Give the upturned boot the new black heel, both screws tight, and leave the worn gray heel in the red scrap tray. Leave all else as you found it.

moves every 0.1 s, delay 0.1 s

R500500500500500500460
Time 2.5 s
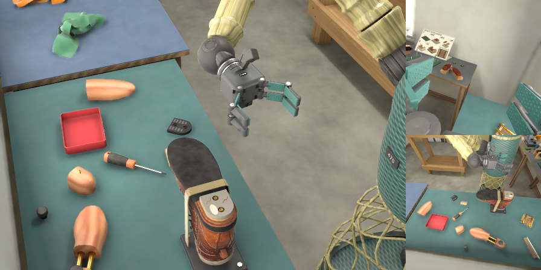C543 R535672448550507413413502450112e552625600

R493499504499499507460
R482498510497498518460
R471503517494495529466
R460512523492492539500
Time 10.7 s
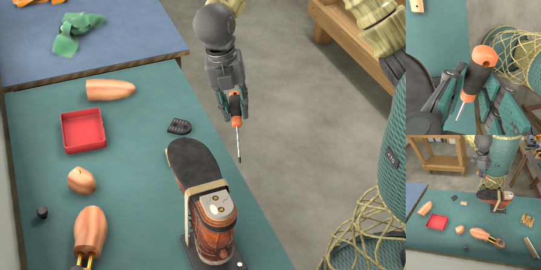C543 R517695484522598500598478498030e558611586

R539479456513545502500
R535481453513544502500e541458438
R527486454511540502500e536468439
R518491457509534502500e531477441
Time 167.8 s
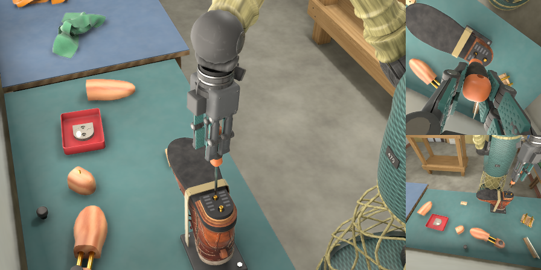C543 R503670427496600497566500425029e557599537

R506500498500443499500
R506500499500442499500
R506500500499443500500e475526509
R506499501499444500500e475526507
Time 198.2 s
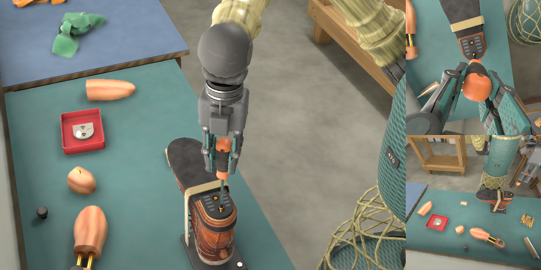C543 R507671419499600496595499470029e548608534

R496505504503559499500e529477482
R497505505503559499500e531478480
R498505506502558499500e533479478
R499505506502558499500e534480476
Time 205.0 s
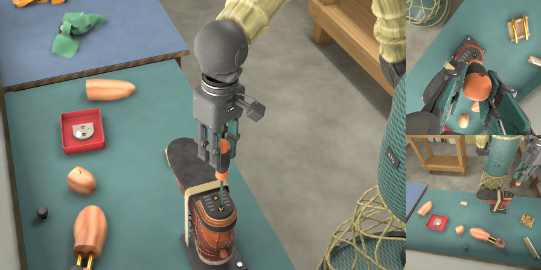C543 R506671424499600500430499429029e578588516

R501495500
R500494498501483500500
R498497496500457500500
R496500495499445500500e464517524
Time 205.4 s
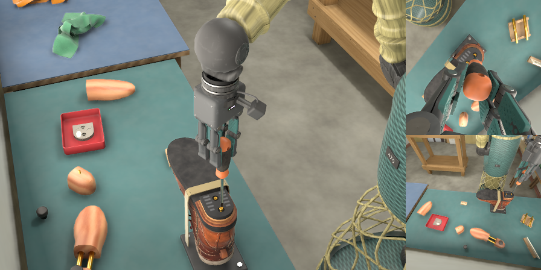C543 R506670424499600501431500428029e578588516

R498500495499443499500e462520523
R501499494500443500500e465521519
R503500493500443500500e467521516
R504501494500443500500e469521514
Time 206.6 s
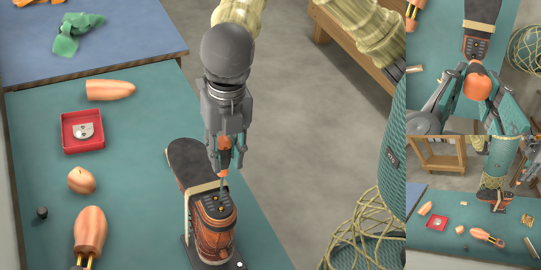C543 R509670419500600499594500534029e540616535

R505500505500445499500e483523506
R503500505500446500500e484522505
R502500505499446500500e484521505
R501500505500446500500e485521504
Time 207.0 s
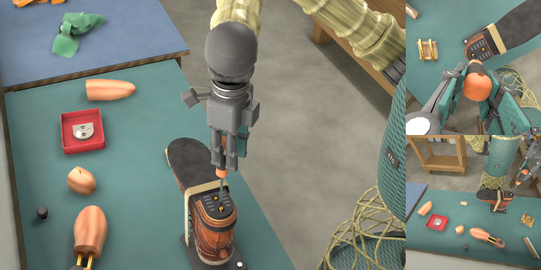C543 R511670421501600500536499593029e532626538

R499500505500447500500e486521502
R498500504500448500500e487521502
R498500504500448500500e488520501
R498501504500456500500e491517501
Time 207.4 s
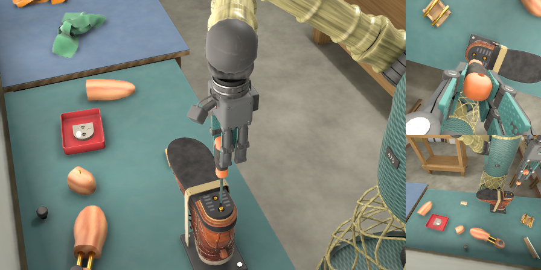C543 R511670423501600501456499590029e526635540

R498505502500476500500
R500507500500501500500
R503504497500528500500e504492501
R504503496501546500500e509484499
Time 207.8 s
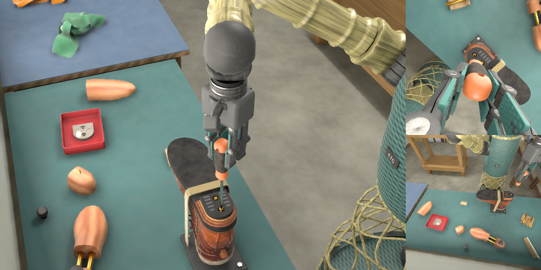C543 R510671424501600501427500568029e523640540

R503504494501553500500e512480498
R502504494501555500500e513479496
R500503494501555500500e514479496
R499503494501555500500e515479495
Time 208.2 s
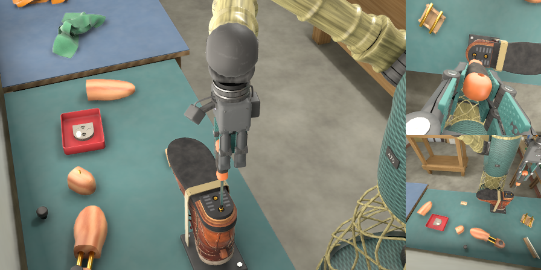C543 R511672423501600500483500598029e528632540

R497503494501556500500e516478494
R497504495502556500500e517477492
R496504496502556500500e518476492
R495504497502557500500e519476491
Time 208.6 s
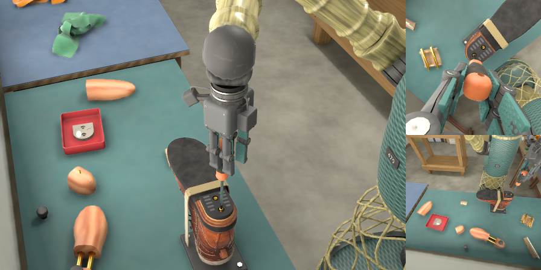C543 R510672420502600498569500573029e534623538

R494504498502558500500e521477490
R494504499503558500500e522477489
R494504500503558500500e523476488
R494504502502558499500e525476487
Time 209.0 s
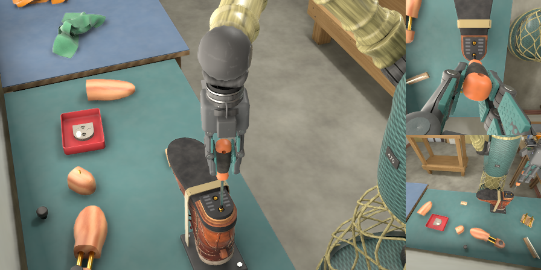C543 R508672419501600497600499495029e543613535

R495504504502557499500e527476487
R496504504503557499500e527477486
R497504505503558499500e529477483
R498504505503558499500e531478482
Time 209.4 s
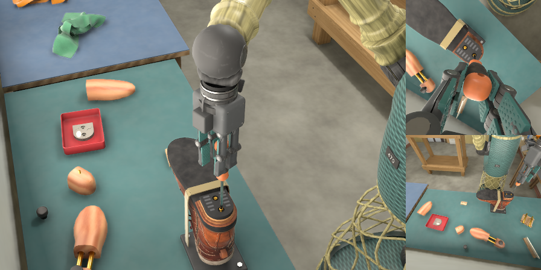C543 R505672420500600497561498421029e553603531

R500503506502558499500e532479480
R501503506502558499500e534479479
R502503506502558499500e535481476
R503502505502557499500e535483475
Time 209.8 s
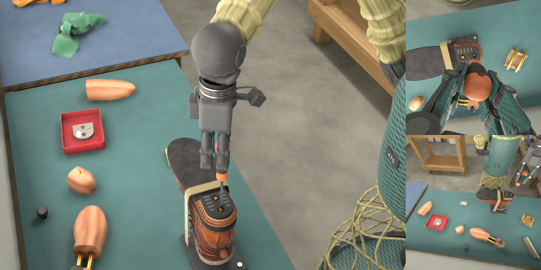C543 R505672422499600498489498401029e567593524

R502502504502539500500
R501502501501515500500
R499502501501503500500
R499502501
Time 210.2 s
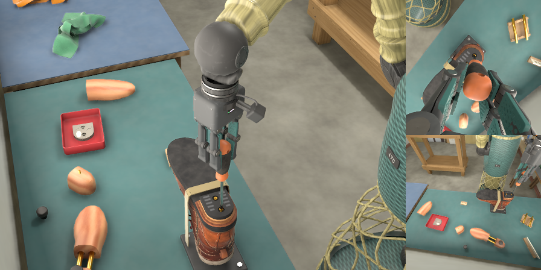C543 R506672424499600500430499428029e577588517

hold
R501498500501503501500
R501494500501504500500
R499494498500484500500
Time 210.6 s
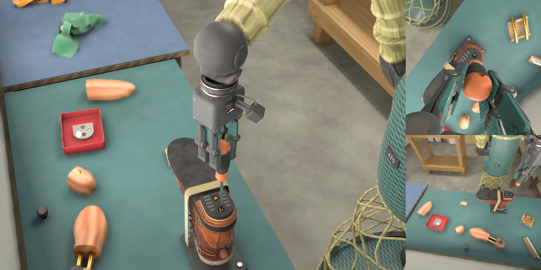C543 R506672424499600500429499430029e578588517

R498497496500459500500e472512519
R497500496500446499500
R498500495499443499500
R501500493499443500500e466521518
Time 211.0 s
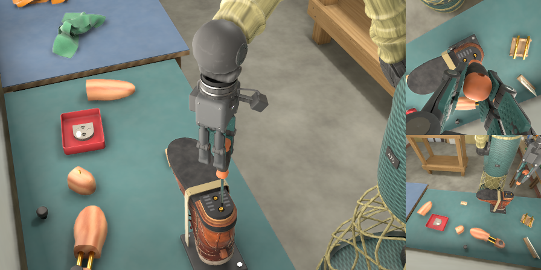C543 R505670423499600500471500404029e569592522

R503499493500443500500e467522515
R503500494500443500500e470522513
R504500495499443500500e472523512
R506500496500443500500e474523510
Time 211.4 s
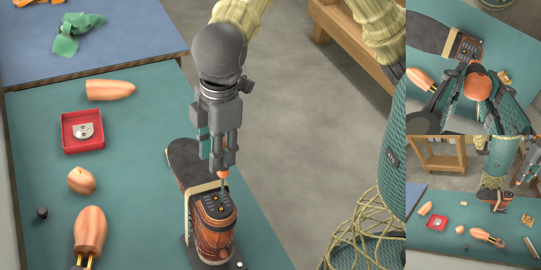C543 R505670420500600500556500417029e555602529

R506500497500443500500e475522509
R506500498500442499500e477522508
R507500500500442499500e478523508
R507500502500443500500e479523508
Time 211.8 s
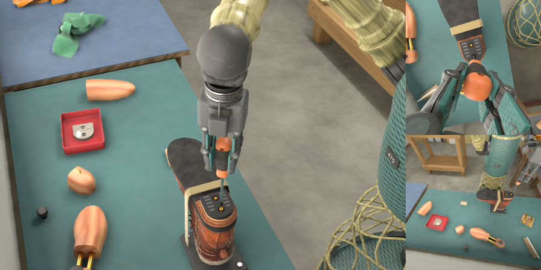C543 R508670419500600500598500479029e544612533

R506500503500443500500e480522508
R505500503500444500500e481522507
R504500504500444500500e483522506
R503500505500445499500e484522506
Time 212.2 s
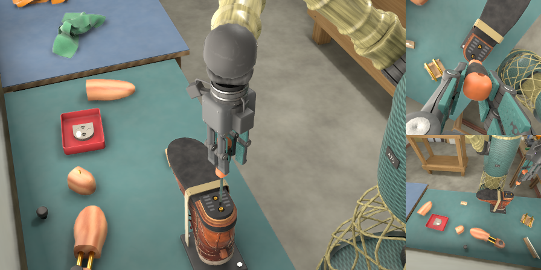C543 R510670420500600500572500569029e535621537

R502500505500446499500e485522505
R501500505500446500500e485522505
R500500505500447500500e486522504
R499500505500448500500e488520503
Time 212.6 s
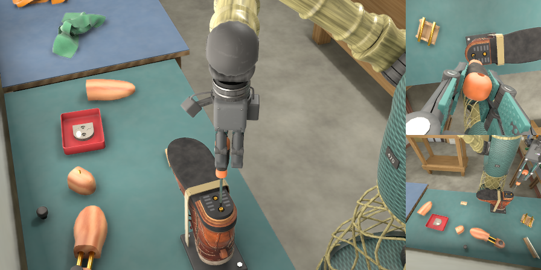C543 R511670422500600501507499600029e528631539

R498500504500448500500e488521501
R497501504500454500500
R498505502500474500500
R501507500500499500500
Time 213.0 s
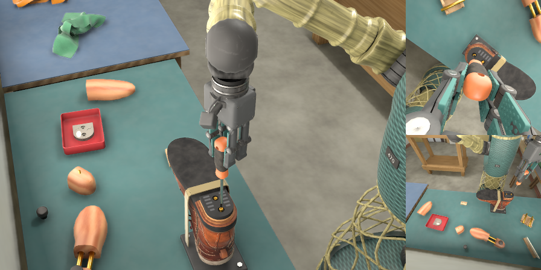C543 R510670424500600501434499575029e523640540

R503505497500526500500e504493500
R503503496501544500500e508485499
R503503494501552500500e511481498
R502504494501554500500e513479497
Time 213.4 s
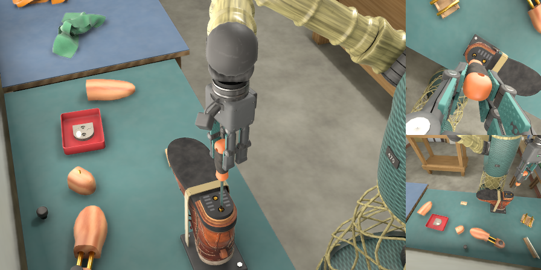C543 R511672424500600500452500588029e524637540

R500504494501555500500e514479496
R499504494501555500500e514479495
R498504494502555500500e515479493
R497504495502555500500e516478492
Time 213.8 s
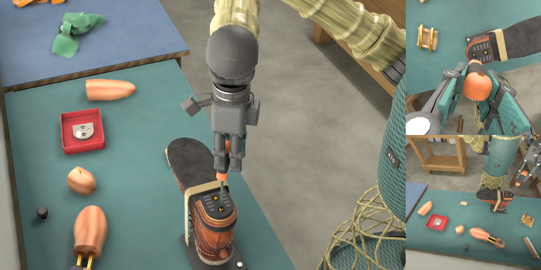C543 R511672421501600499522500598029e530628539

R496504496502556500500e518477492
R495504497502558500500e519477491
R494504498502558500500e520477490
R494504499503558500500e521477489
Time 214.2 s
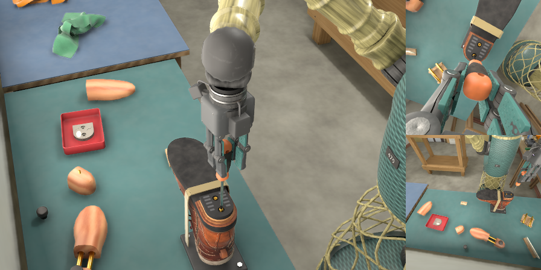C543 R509672419501600498592500539029e537619536

R494504501503558499500e522477489
R494504502502558499500e523476488
R495504503503558499500e525477487
R496504504503558499500e526477485
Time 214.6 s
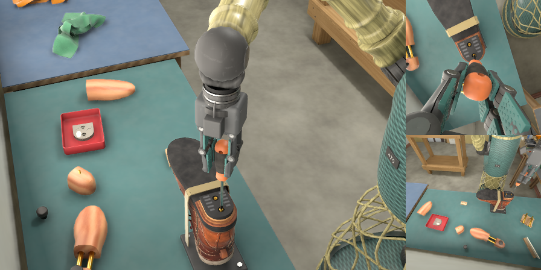C543 R507672419500600497590498456029e546609533

R497504505503558499500e528477485
R498504506502558499500e529478484
R499504506502558499500e531479482
R500504506502558499500e533479480
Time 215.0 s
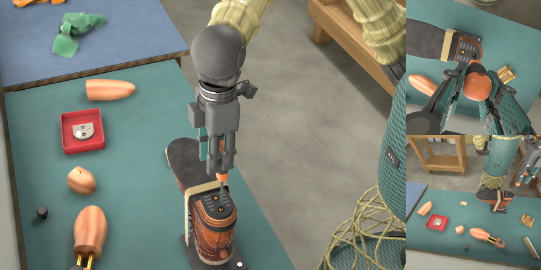C543 R505672421499600497524498403029e558599529

R501503506502558499500e535480478
R503503506502557499500e536482476
R502502504502541500500e526487481
R501502501502517500500e512494489
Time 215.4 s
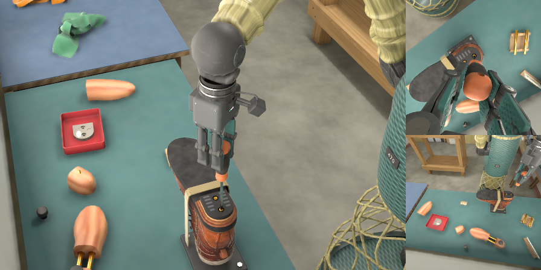C543 R505672424500600498441498419029e573591521

R500502500501504500500
hold
hold
R500499500501502500500
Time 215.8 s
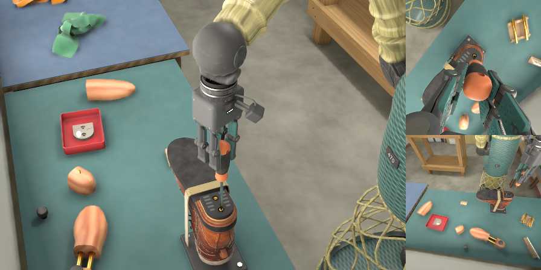C543 R506672424499600499430499429029e576589518

R500495500501504500500
R500494499500487500500
R499496497500462500500e475512517
R497499495500447500500e464519521
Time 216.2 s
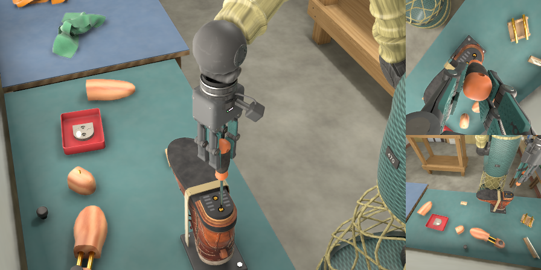C543 R506671424499600500434499425029e575589519

R497501494499443499500
R501500493499443499500
R503499494500443500500e469521513
R503499494500443500500e470523513
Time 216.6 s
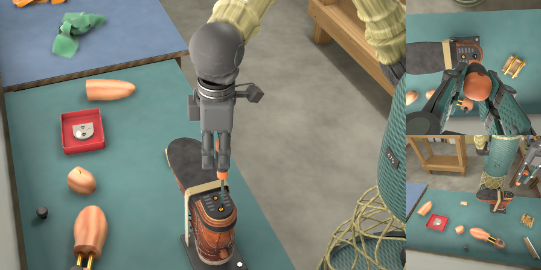C543 R505671421500600500513499401029e560598527

R503500495499443500500e472523511
R505500496499443500500e474522510
R507500497500443500500e476522508
R507500498500442500500e477523507
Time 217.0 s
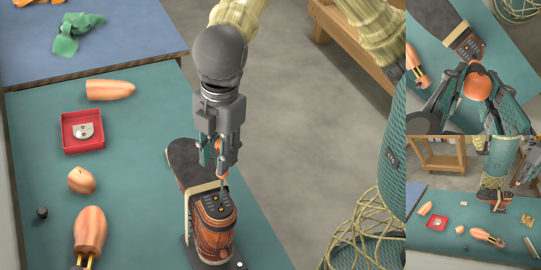C543 R506671419500600500578500437029e548607532

R507500499500442500500e478523507
R506500501500443500500e480522507
R506500503500443500500e481522507
R506500504500443499500e482522507
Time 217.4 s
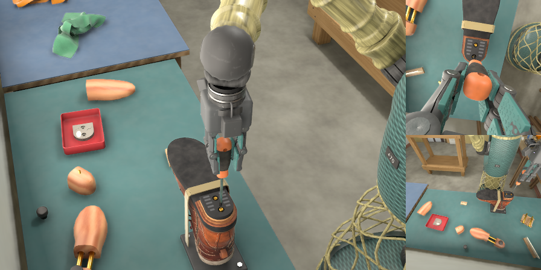C543 R509671419500600500595500531029e539617535

R504500504500445499500e483522506
R503500504500446500500e484522505
R502500505500445500500e485522506
R501500506500446500500e486521506
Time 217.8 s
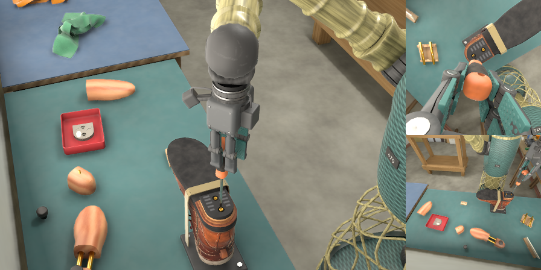C543 R511671421500600501539499592029e531627538

R500500506500447500500e486521505
R499500505500448500500e487520503
R498500504500448500500e489520502
R497501504500453500500e490519501
